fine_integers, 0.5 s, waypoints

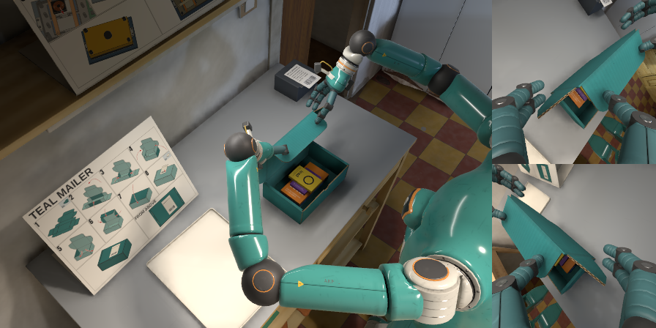R 555 -120 1047, 16 58 -80, 63 -69 -37, 90, tips 0 -55 145, 12 52 147, -12 52 147. L 557 111 1048, 11 -58 -81, -67 -64 37, 88, tips 0 53 145, 12 -52 147, -12 -52 147. Base. Camera 107 712 2008, 40 -45 -80, -76 -65 -1
55480,-11994,104681,-24372,-8026,-4745,8958,0,-5485,14513,1151,5181,14657,-1151,5186,14691,55685,11118,104819,24046,-8914,4343,8773,0,5297,14542,1152,-5212,14658,-1151,-5160,14669,0,0,0

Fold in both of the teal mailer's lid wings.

55023,-12384,103481,-25985,-4305,-3525,7562,0,-4512,14516,1151,4664,14655,-1151,4768,14691,55295,11574,103619,25737,-5254,3109,7354,0,4413,14539,1152,-4530,14653,-1152,-4480,14665,-46,-47,-1
